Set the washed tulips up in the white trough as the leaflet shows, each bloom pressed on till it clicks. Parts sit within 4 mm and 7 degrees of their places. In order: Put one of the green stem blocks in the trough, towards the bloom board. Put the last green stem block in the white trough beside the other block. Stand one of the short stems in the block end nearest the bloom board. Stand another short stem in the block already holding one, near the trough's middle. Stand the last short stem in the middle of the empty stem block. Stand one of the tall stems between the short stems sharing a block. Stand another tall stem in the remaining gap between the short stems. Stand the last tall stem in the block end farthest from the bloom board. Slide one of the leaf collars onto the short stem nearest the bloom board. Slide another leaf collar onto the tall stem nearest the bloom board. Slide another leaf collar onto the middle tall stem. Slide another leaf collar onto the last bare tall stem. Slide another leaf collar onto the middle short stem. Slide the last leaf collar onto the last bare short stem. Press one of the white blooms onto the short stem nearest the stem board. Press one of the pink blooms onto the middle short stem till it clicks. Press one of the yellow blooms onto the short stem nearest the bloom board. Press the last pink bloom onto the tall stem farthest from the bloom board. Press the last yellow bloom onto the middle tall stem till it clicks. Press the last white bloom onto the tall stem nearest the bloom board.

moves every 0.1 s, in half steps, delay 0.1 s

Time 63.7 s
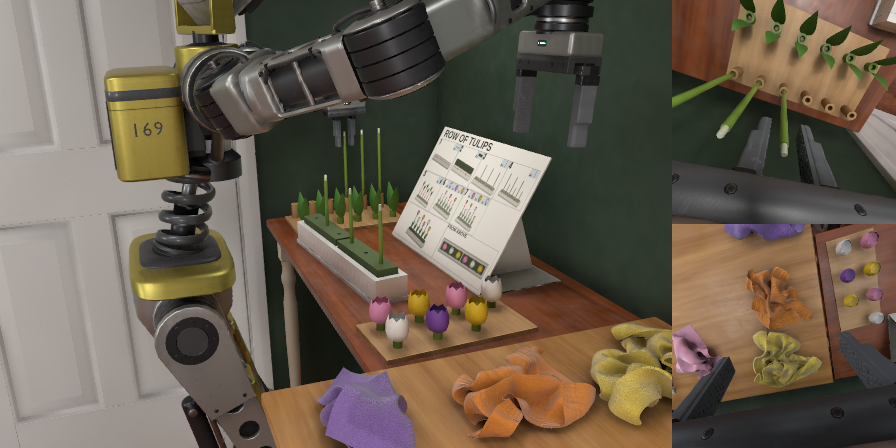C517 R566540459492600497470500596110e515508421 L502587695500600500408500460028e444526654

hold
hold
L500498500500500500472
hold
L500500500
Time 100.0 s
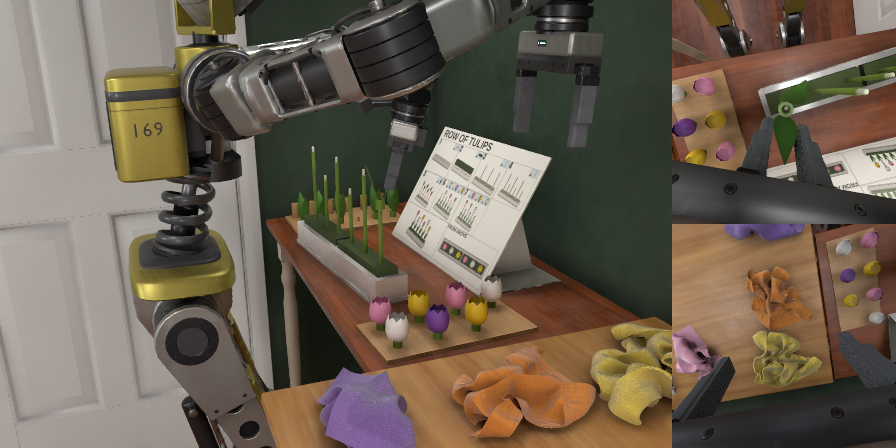C517 R566540458492600497471500596110e514508421 L522579552475597502511501599023e499519613

L500508500
L500504500
hold
hold
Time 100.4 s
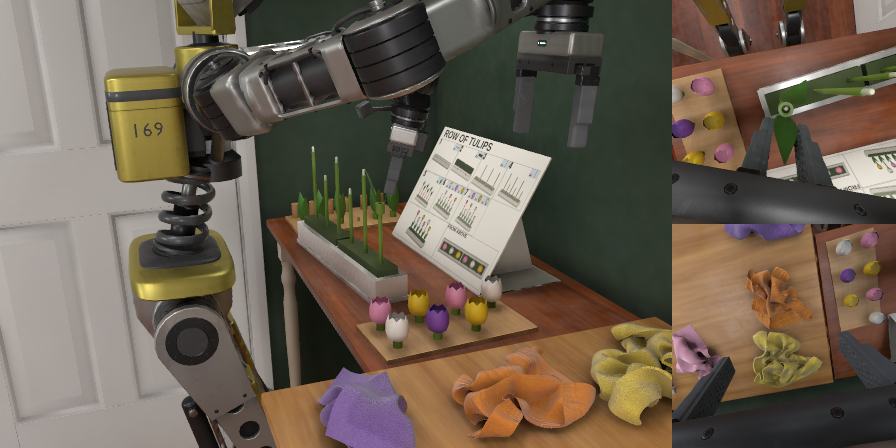C517 R566540458492600497470500596110e515508421 L522581553475597502511501599023e499520613

L500518500
L500538500e502510497
L500558500e503522495
L501568498499502497500
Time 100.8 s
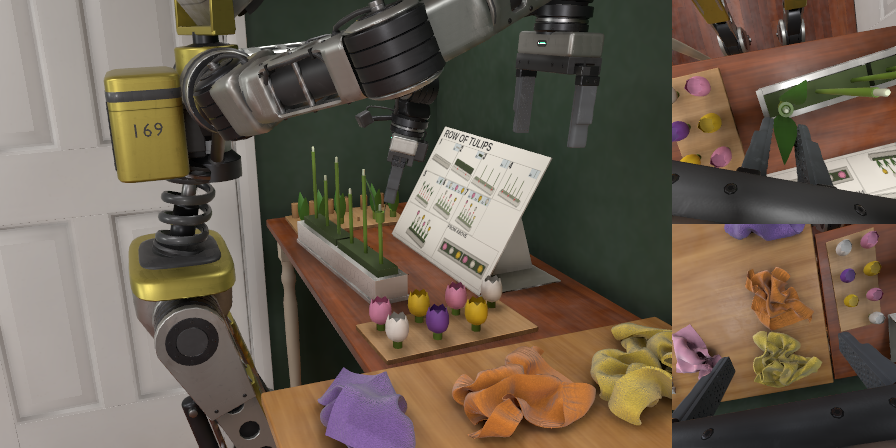C517 R566540458492600497471500596110e514509421 L522587553475597502511501599023e500521613

L500574500
L500572500
L500560500
L501542498
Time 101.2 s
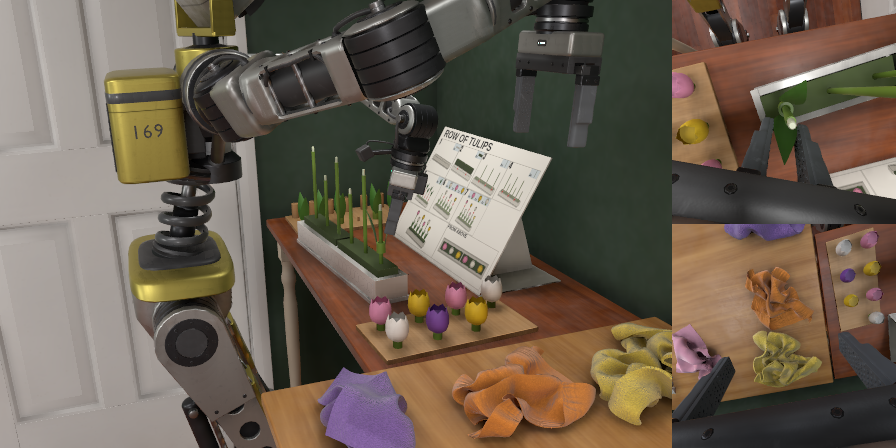C517 R566540459492600497470500596110e515509421 L522603552476597502512501599023e500530612

L500522500
L500506500500500500511
hold
hold
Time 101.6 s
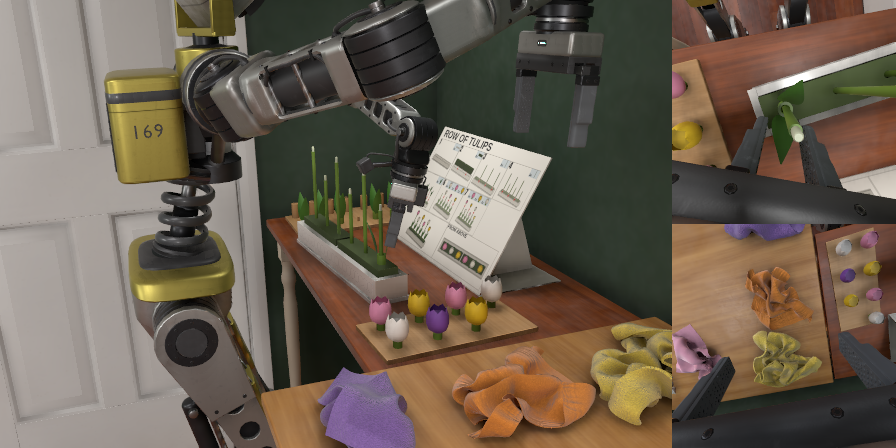C517 R566540458492600497470500596110e515509421 L522607553476597502512501599034e500533611

hold
hold
L500500500
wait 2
L500480500
L500458500
L500436500
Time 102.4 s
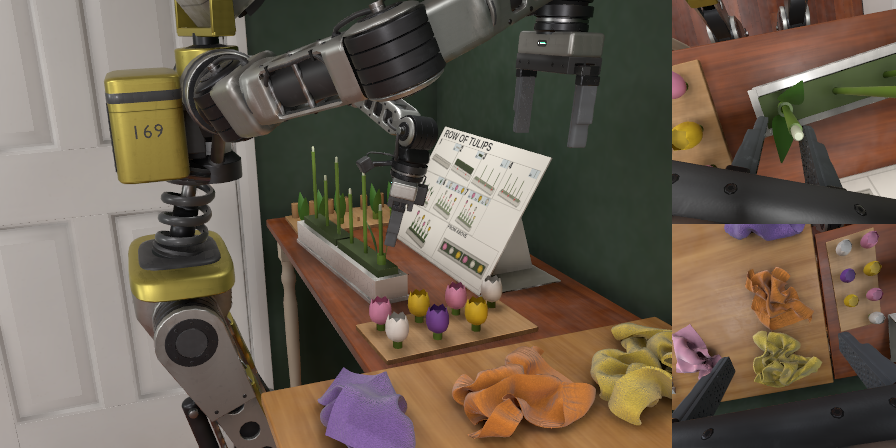C517 R566540458492600497470500596110e515509421 L522605552476597502512501599034e500532611

L499424502
L500418500500498500500
L501422503500496500500
L495442518500488500500
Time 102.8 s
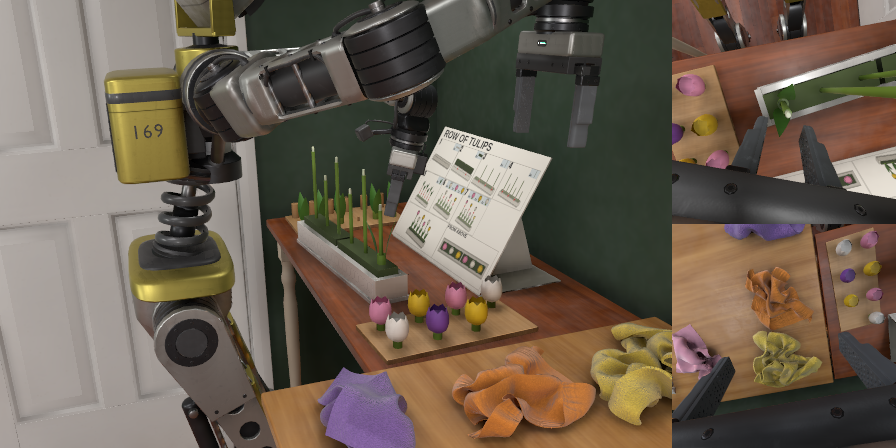C517 R566540458492600497471500596110e515509421 L522589553476597502512501599034e500524613

L490466539499476502500e476478542
L485490560499468502500e464486556
L482510572502466501500
L481516577502464501500
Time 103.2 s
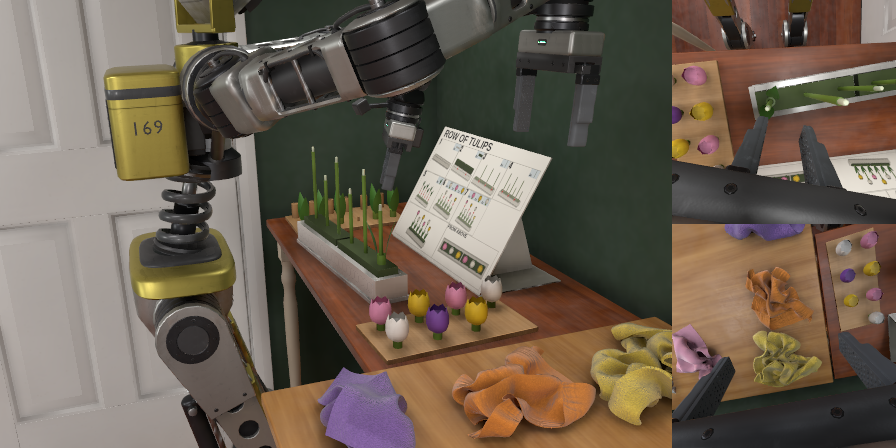C517 R566540458492600497470500596110e515508421 L520581561476597498495501600034e494518622

L484516576500464500505
L483520575500464500500
L481520577500464500500
L483520578500464500500
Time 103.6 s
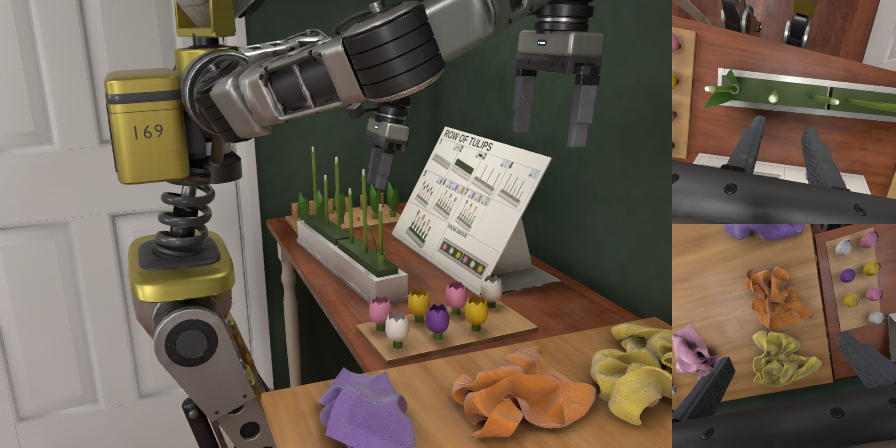C517 R566540459492600497470500596110e515509421 L516585577478597492468501595039e482521636

L483520578502464501500
L484520576502464501500e438506538
L484520576500464500500e436504534
L484520576500464500500e436504529
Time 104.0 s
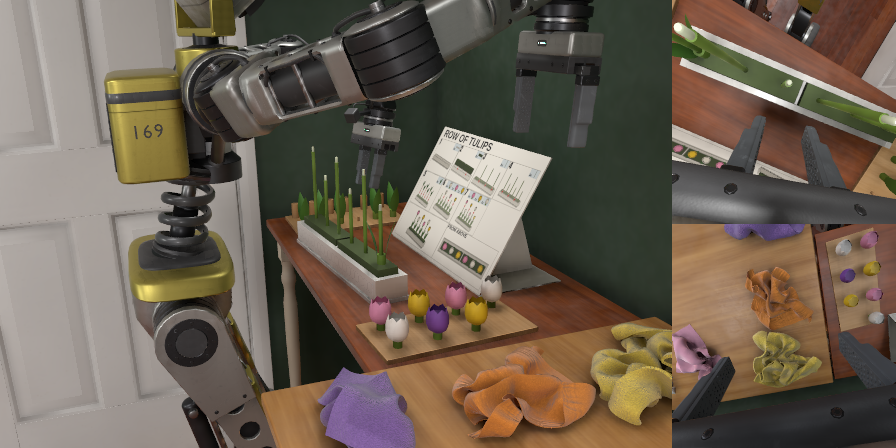C517 R566540459492600497470500596110e515509421 L513589595480597486443500582039e467523646

L483520575500464500500
L483518578500464500500
L485518579500464500500
L484520576500464500500
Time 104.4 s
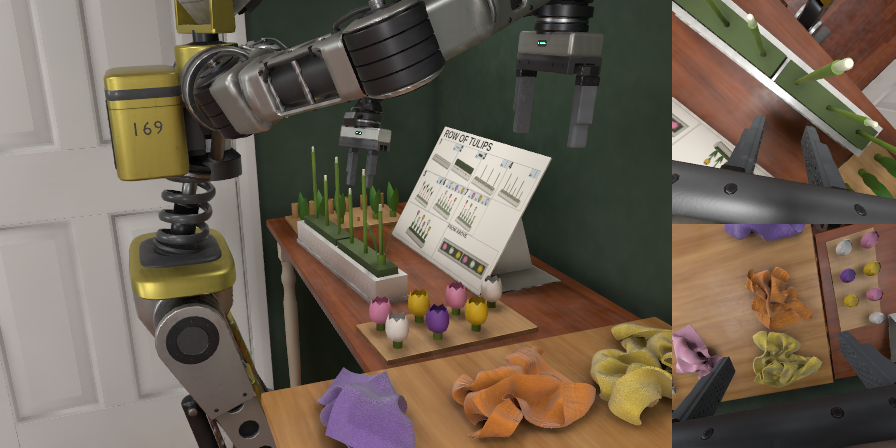C517 R566540458492600497470500596110e514508420 L509593612485597481422501563039e453524652

L484520576502464501500
L483518578502464501500
L485518579500464500500
L486520578500464500500
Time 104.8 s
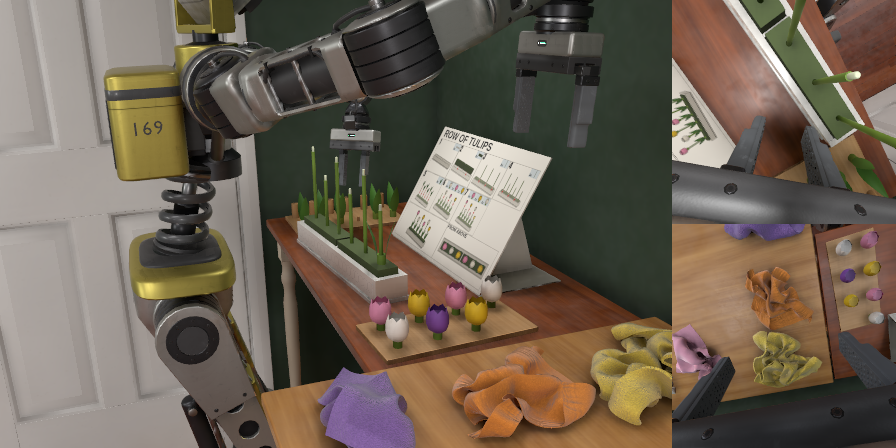C517 R566540458492600497471500596110e514508420 L505598629491597477408500539039e442526654

L484520576500464500500
L484520576500464500500
L485520579502464501500
L485520579502464501500
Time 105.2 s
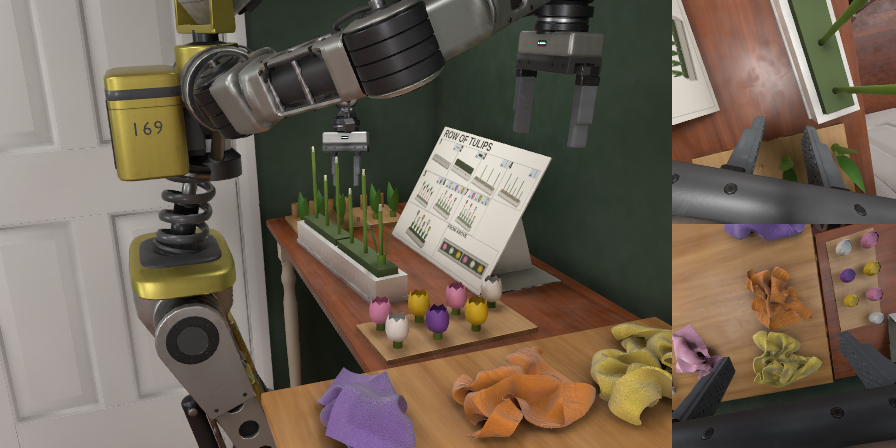C517 R566540458492600497471500596110e514508420 L502602646497597475401500512039e434527655

L486520578501464498500
L485522575501466498500
L486522570500468500500
L488518553500476500500
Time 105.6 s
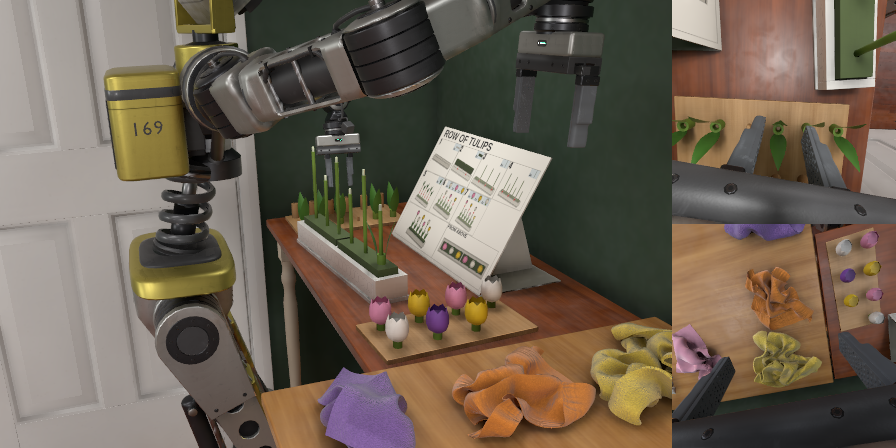C517 R566540458492600497470500596110e514508420 L498607664504597476401500485039e432529655

L494512534502484501500
L499506516502492501500
hold
L500500500
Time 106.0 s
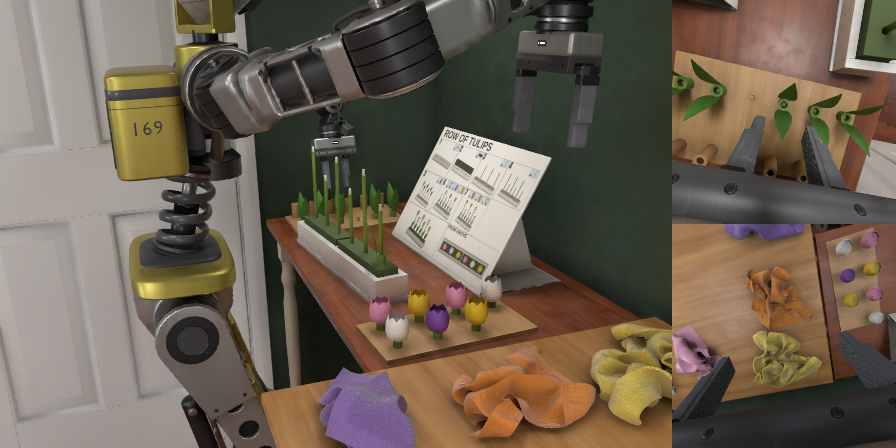C517 R566540458492600497471500596110e514508420 L497610672507597477404500471039e433530655

hold
hold
L500514500e503496499
L500528500e514500500
L502540501
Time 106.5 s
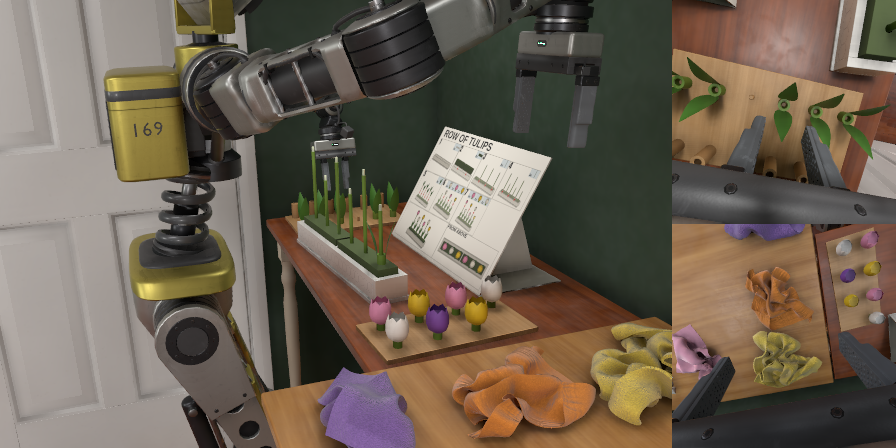C517 R566540458492600497471500596110e514508420 L496612672507597477404500471039e434530655

L498548499
L498542499
L500530500
L500516500
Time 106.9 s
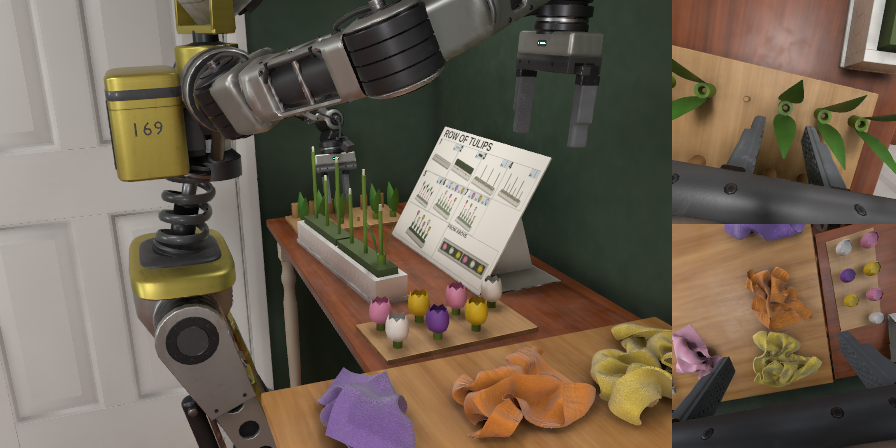C517 R566540459492600497470500596110e514508420 L496621672507597477404500471039e437532654

hold
hold
L500500500501498498461
hold
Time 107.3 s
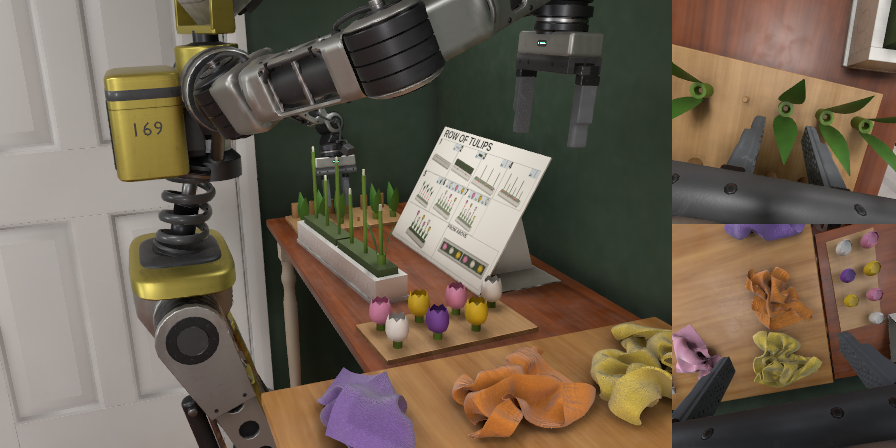C517 R566540458492600497470500596110e514508420 L496622672507597477404500471039e438533654

L500500500500500500500
hold
hold
hold
L502480501
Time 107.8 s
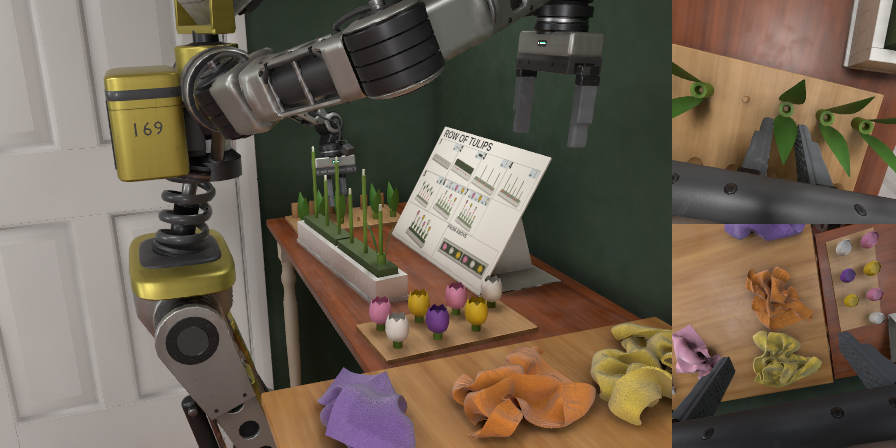C517 R566540458492600497471500596110e514508420 L496622672507597477404500471023e438533654

L503460499500502500500
L507446493500512500500
L515444486500522500500
L524448468499530502500
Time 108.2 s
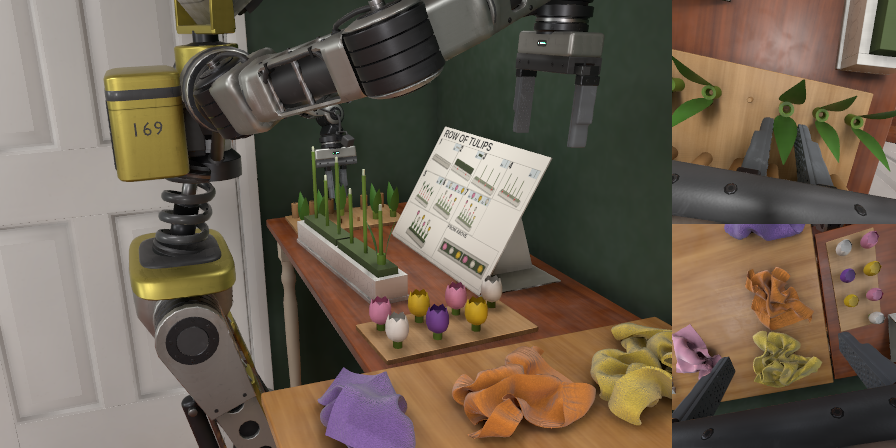C517 R566540458492600497471500596110e514508420 L497615671507597477403501475023e436530655

L533454452499536502500
L534460443500538500500
L531462441500536500500
L528464437500536500500
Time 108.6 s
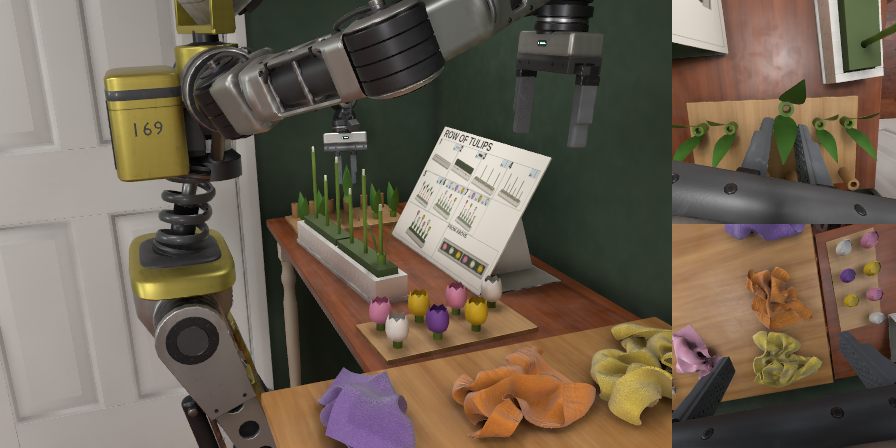C517 R566540458492600497471500596110e514508420 L504604662500597476400500500023e438528655

L525466435500536500500
L525466435500536500500e526486498
L523468434498536499500e528484498
L519468433497536501500e532486493
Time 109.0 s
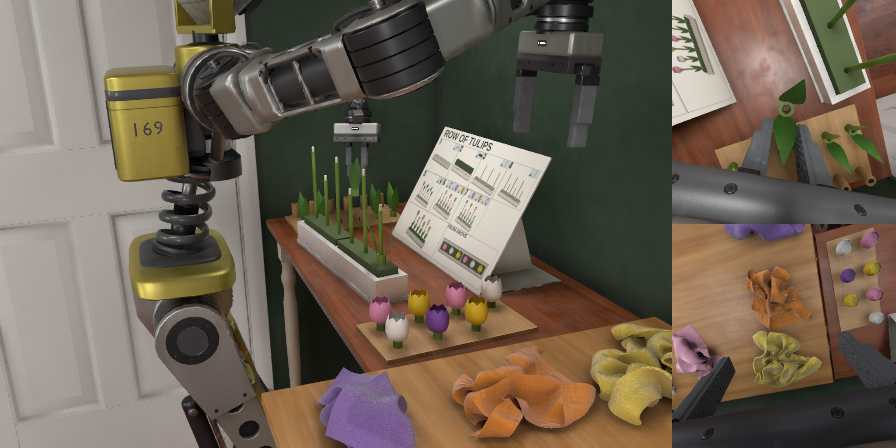C517 R566540459492600497470500596110e514508420 L510596648494597477404500528023e443526654

L516468434499536502500
L517466432500536500500
L517466432500536500500
L515468432500536500500
